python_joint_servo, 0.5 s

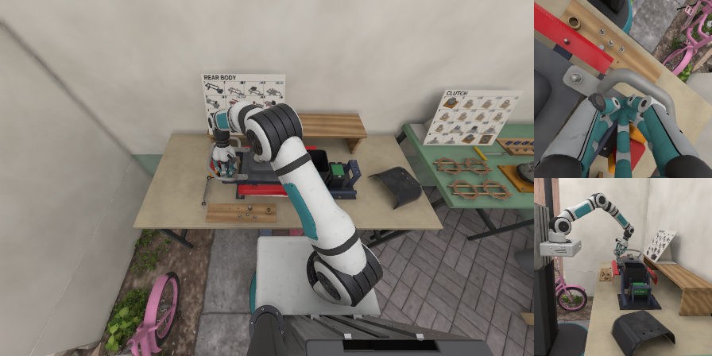R joints -36 50 76 13 72 -42, 496 380 197, -37 1 -93, 30 95 -11, 2, tips 0 -12 146, 12 -3 147, 5 6 146, -3 6 145, -10 -3 147. Torso joints 713. Base. Head 0 57. Camera 14 190 906, 54 0 -84, 0 -100 0
arm.servo_j([-0.621, 0.871, 1.323, 0.233, 1.259, -0.731])
arm.gripper.move(0.002)
arm.move_thumb(0.000, -0.012, 0.146)
arm.move_index(0.012, -0.003, 0.147)
arm.move_middle(0.005, 0.006, 0.146)
arm.move_ring(-0.003, 0.006, 0.145)
arm.move_little(-0.010, -0.003, 0.147)
torso.move(0.713)
base.move(0.000, 0.000, 0.000)
head.move(0.001, 0.996)

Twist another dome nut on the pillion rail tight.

arm.servo_j([-0.623, 0.873, 1.330, 0.230, 1.262, 0.304])
arm.gripper.move(0.000)
arm.move_thumb(0.000, -0.008, 0.144)
arm.move_index(0.002, 0.000, 0.141)
arm.move_middle(0.001, 0.003, 0.143)
arm.move_ring(-0.003, 0.001, 0.144)
arm.move_little(0.001, -0.004, 0.141)
